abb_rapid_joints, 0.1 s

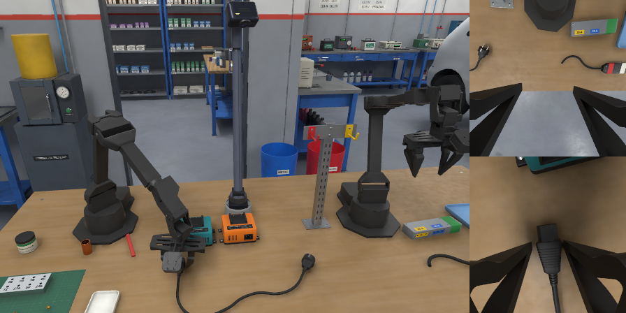R joints 50 17 110 5 61 50, 278 -186 14, -14 -6 -99, 4 100 -6, 40. L joints 2 -19 91 -3 108 4, 301 472 321, 0 5 -100, -5 100 5, 66. Camera 1010 -51 695, -91 3 -41, 4 100 0
T_ROB_R: MoveAbsJ [50.1,17.3,109.9,4.7,60.7,49.8], vmax, fine, tool0;
T_ROB_R: g_MoveTo 40.5;
T_ROB_L: MoveAbsJ [1.7,-19.4,91.2,-2.9,108.2,3.9], vmax, fine, tool0;
T_ROB_L: g_MoveTo 66.0;

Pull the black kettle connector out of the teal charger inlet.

T_ROB_R: MoveAbsJ [50.0,17.1,109.9,4.8,60.5,48.4], vmax, fine, tool0;
T_ROB_R: g_MoveTo 41.6;
